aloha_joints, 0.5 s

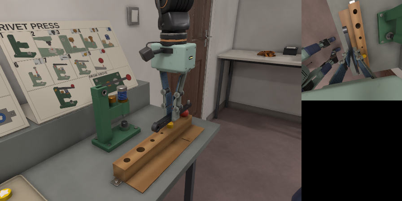R joints -54 42 -50 116 -134 -45 69, 447 106 140, -1 0 -100, 100 -5 -1, 12. Torso joints 424. Base. Camera 222 540 375, 52 -77 -38, -83 -55 -1
[-0.946, 0.725, -0.873, 2.030, -2.331, -0.783, 1.198, 0.08, 0.424, 0.000, 0.000, 0.000]

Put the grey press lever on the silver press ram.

[-0.869, 0.743, -0.946, 1.707, -2.462, -1.065, 1.319, 0.00, 0.423, 0.000, 0.000, 0.000]
